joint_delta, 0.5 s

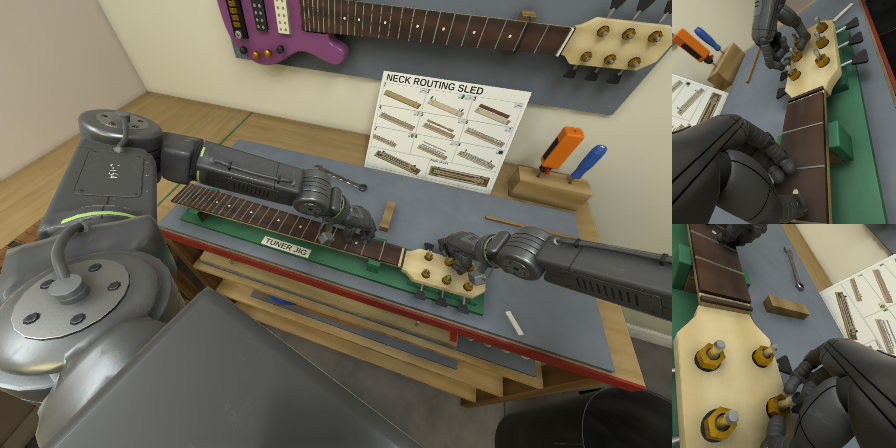R joints 92 22 -126 90 72 -19 28, 527 -7 62, 0 0 -100, 55 83 0, 13, tips 14 21 90, 14 57 91, 6 36 62, -8 34 56, -18 32 50. L joints 78 66 -107 119 56 -33 24, 447 197 82, 0 0 -100, -73 68 0, 20, tips 13 -24 105, 17 -56 105, 3 -56 105, -11 -56 102, -23 -58 92. Torso joints 853. Base. Head 33 52. Camera 114 42 617, 51 34 -79, 55 -84 0

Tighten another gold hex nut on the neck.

R498496499494505501496494t501501500i501491500m500500500r500500500l500500500 L490497498491488510504503t501502501i501499501m501500500r500500500l500500500 B500500500
